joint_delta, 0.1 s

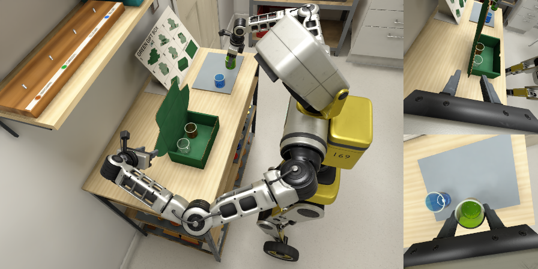R joints 102 83 -113 93 88 -65 11, 435 -489 952, 24 0 -97, -1 -100 -1, 56. L joints 72 35 -46 59 103 -96 -67, 564 187 1081, -1 -71 -71, -100 1 0, 45. Torso joints 451. Base. Camera 120 565 1892, 28 -50 -82, -94 -31 -13

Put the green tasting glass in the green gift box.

R534495546562491417567493 L500500500499500500500500 B500500500
